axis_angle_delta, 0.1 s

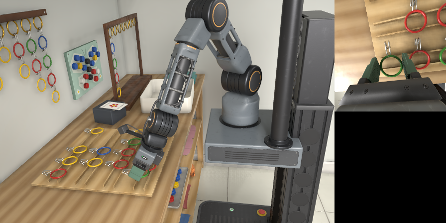R 374 333 63, 48 1 -88, 0 -100 -1, 54. Base. Camera 96 1028 580, 22 -89 -40, -98 -21 -7

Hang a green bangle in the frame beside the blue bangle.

position: 0.9 -2.0 4.5; rotation: 0.46 0.55 0.70 1.1; gripper: 5.0
base: 0.0 0.0 0.0
